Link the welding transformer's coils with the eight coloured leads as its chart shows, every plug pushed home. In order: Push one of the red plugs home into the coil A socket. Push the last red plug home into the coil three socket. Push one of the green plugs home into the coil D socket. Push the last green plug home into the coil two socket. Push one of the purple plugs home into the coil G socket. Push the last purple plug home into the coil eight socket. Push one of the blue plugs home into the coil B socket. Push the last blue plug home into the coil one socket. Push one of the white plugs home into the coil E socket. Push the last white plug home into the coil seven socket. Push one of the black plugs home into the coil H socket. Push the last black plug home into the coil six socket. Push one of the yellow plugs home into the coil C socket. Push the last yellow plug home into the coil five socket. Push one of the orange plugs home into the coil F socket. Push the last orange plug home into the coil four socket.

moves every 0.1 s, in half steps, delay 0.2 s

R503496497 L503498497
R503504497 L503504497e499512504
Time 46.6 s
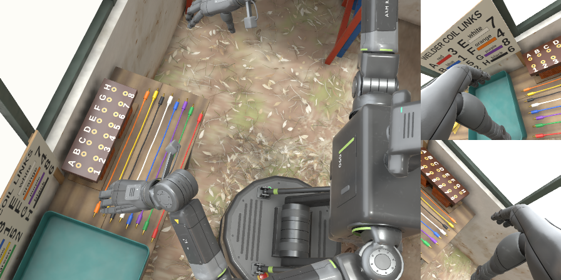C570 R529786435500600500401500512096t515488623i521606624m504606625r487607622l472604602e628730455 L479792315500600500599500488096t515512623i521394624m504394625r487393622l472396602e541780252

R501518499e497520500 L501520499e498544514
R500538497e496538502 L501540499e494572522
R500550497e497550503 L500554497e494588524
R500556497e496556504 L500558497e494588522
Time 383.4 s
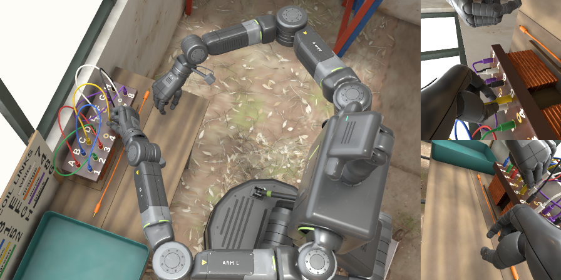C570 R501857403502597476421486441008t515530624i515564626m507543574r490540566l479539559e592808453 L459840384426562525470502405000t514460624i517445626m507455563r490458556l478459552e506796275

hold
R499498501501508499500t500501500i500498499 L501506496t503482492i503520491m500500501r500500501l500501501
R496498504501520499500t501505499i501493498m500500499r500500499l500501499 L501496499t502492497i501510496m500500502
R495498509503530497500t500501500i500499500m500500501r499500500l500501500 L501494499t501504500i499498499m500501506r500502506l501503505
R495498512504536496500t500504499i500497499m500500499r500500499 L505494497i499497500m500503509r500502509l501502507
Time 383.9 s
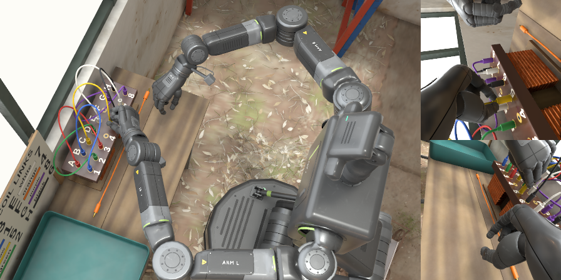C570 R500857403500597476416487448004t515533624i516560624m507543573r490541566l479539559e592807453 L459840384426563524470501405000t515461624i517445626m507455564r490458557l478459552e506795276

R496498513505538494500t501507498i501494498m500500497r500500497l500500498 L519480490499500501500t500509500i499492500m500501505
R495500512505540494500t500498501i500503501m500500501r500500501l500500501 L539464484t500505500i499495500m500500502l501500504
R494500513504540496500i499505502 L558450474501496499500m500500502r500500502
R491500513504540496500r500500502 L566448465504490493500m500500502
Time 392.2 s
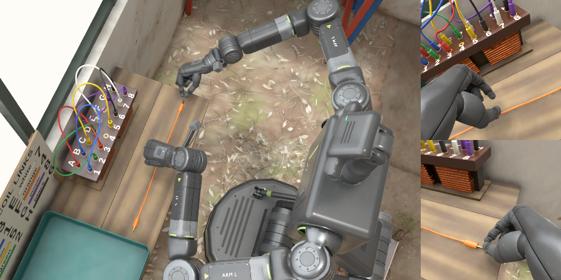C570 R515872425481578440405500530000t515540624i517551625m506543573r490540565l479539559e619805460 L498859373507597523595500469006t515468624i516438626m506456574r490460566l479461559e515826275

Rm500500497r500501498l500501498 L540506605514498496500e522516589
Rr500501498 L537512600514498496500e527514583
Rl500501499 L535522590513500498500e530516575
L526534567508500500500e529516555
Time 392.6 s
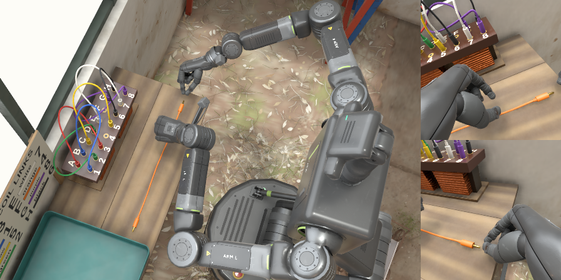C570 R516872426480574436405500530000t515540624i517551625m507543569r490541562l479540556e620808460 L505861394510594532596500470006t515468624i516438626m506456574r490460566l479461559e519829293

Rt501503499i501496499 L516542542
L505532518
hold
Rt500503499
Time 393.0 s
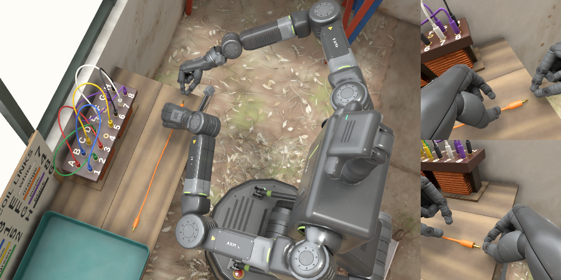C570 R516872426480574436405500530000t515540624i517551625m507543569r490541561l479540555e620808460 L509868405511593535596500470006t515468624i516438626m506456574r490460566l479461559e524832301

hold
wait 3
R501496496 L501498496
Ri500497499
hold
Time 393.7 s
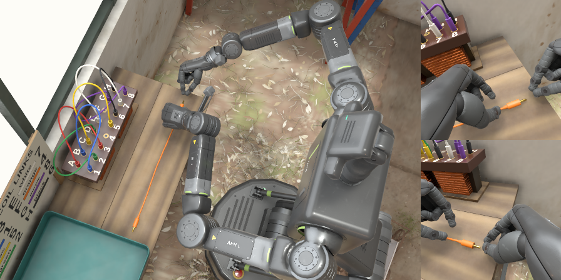C570 R516872426480574436405500530000t515539624i517551625m507543569r490541561l479540555e620808460 L509868405511593535596500470006t515468624i516438626m506456574r490460566l479461559e524832301

hold
R499506480501504499500 L508510512501502499500
R498514466501506499500 L514520526501506499500
R498518463500506500500 L517526526e510500522
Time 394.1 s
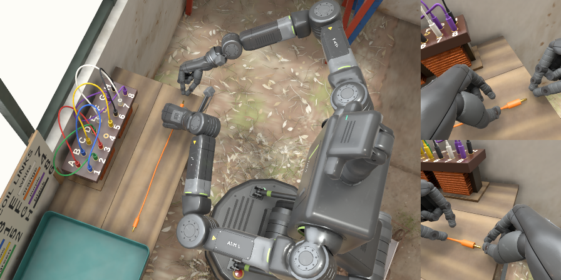C570 R516872425480574436405500531000t515539624i517551625m507543569r490541561l479540555e620807460 L509869405511593535595500470006t515468624i516438626m506456574r490460566l479461559e524832301

R500518479 L509522514500504500500e502494513
R499516489 L504520504e497492506
R500514494i501497499 L501516499e496492502
R501508496
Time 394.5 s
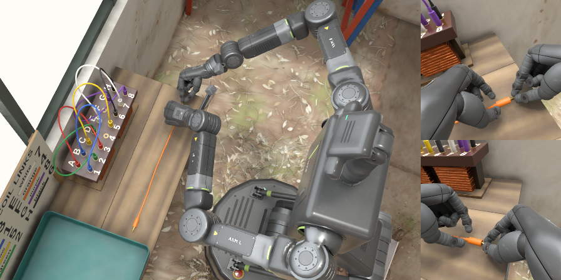C570 R515877421478574437406500533000t515539624i517551625m507543569r490541561l479540555e617807459 L511875409513593535594499467006t515468624i516438626m506456574r490460566l479461559e525832304

R503502497 L500502497
R503502497
Rt500503499
hold
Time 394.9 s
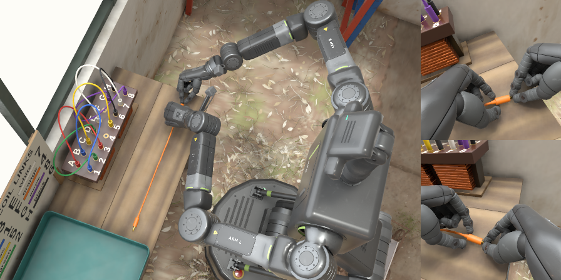C570 R515877421478574437406500533000t515539624i517551625m507543569r490541561l479540555e617808459 L511876409513593535594500467006t515468624i516438626m506456574r490460566l479461559e525831304

Lt500498501i500504500
Lt500496500i500506500
Lt500495500i500506500
Lt500494500i500501500
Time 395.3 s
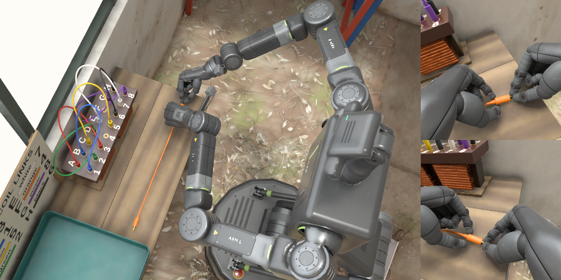C570 R515877421478574437406500533000t516539624i517551625m507543569r490541561l479540555e617808459 L511876409513593535594500467004t515467625i516441626m506456574r490460566l479461559e525831304

Rt500506498i501495498 Lt501498499i501504498
Rt499503499i500498499m500501499r499500499l500500499 Lt501494498i502509497m500500499r500500499l500500499
Rt500502499 Lt501491497i502513496m500500497r500500497l501500497
Rt500506498i501494498 Lt501490497
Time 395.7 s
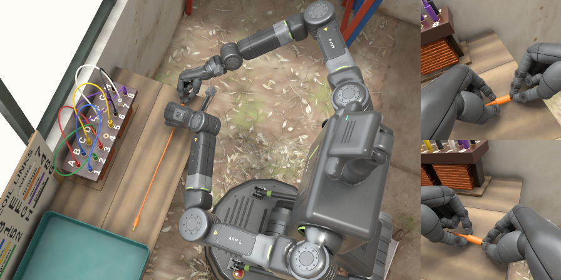C570 R515877421478574437406500533000t516539624i518551625m507544568r490541561l479540555e617808459 L511876409513593535594500467000t515465624i516443625m506456574r490460566l479461559e525831304

Lm500500497r500500497l501499497
Lt501489496i502511496m500500497r500500497l501499498
Lm500500497l500500498
Ri500494498 Lm500500497r500500497l500500498
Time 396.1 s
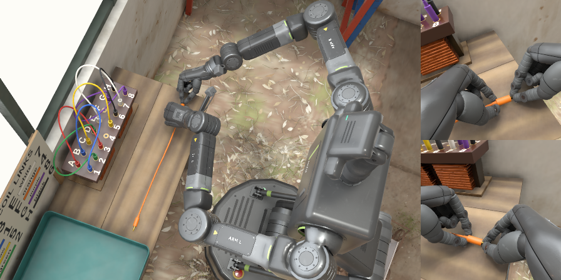C570 R515877421478574437406500533000t516540624i518550625m506544568r490541560l478540554e617808459 L511876409512593535595500467000t515464624i516445625m506456569r490460561l479460555e525831304

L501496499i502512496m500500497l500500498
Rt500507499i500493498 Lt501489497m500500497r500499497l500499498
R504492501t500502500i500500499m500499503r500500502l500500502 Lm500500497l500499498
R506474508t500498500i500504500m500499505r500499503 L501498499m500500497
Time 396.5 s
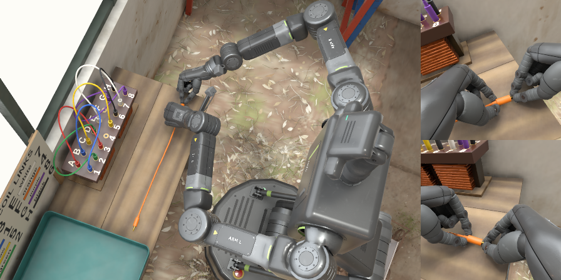C570 R515877421478574437406500533000t516540624i517550625m506544568r490541560l478540554e617808459 L511876409512593535595500467000t515464624i516445626m506456566r490460558l479460553e525831304

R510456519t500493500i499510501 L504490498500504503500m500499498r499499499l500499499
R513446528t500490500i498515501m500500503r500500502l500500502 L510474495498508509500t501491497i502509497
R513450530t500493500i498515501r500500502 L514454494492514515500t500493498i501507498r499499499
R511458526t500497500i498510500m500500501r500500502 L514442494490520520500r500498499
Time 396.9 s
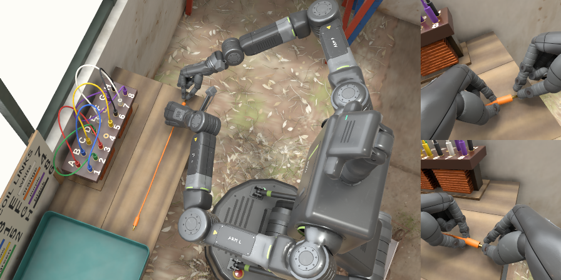C570 R516871425478574437406500533001t515533624i516556627m506543573r490540563l478540557e621805460 L512874409511593534594501465000t515463624i517446625m507455563r490459557l478459551e524831304

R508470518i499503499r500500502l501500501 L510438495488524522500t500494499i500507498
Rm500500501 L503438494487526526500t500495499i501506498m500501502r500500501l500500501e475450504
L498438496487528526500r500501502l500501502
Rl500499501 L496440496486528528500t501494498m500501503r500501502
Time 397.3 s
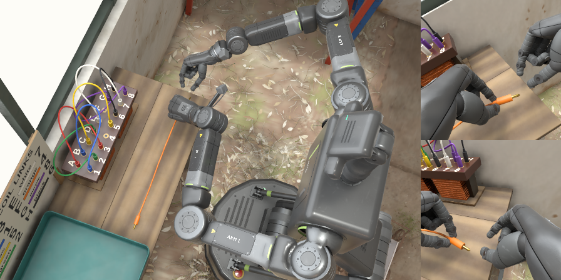C570 R518865429478574437406500533008t515530624i515563625m507543574r490540566l479540558e624803461 L513861408500597525585513449000t515464625i516446626m507455564r490458557l478459552e520823304

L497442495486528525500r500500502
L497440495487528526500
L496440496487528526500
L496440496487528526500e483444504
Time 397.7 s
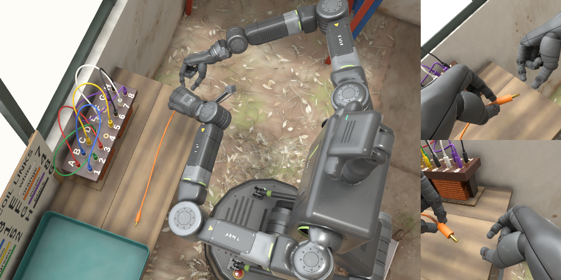C570 R518865429478574437406500533008t515530624i515563625m507543575r490540566l478539559e624803461 L511850407486598517570522432000t515464624i516446626m507456566r490458559l478460553e516814304

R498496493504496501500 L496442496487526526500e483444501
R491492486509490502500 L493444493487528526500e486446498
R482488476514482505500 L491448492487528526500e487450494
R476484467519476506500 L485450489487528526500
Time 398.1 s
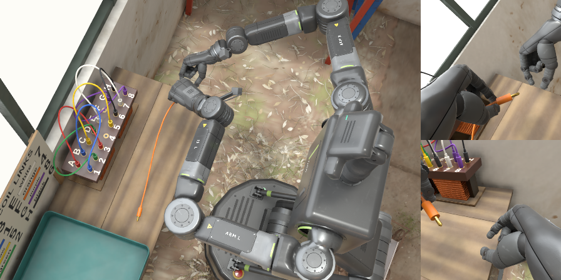C570 R517865428479576438405499530008t515530624i515563625m507543575r490540566l478539559e623803461 L510840406473596513554526420000t515464624i516446626m507456566r490458559l478460553e512803304

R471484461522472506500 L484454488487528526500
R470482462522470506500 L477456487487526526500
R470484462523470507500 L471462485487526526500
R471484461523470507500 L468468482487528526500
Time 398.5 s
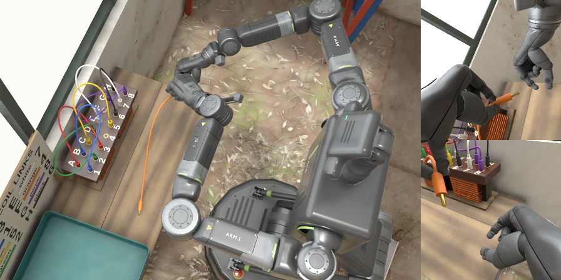C570 R512863422487583446401492512008t515530624i515563625m507543575r490540566l478539559e616804460 L506831405458590511533526409000t515464624i516446626m507456566r490458559l478460553e510794301

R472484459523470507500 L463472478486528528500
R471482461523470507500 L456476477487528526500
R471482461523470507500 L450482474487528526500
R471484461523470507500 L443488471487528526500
